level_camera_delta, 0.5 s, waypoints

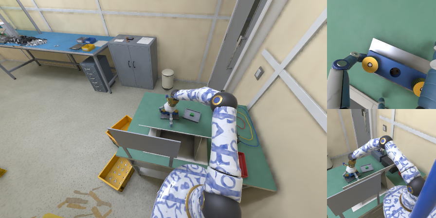R 26 732 595, -23 96 18, 94 26 -20, 142, tips 0 -42 142, 98 56 127, -98 56 127. Base. Head 11 49. Camera 767, 0 75 66, 100 0 0

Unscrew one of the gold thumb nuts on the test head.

R483489506500501500500t500526493i500500500m500500500 B500500499
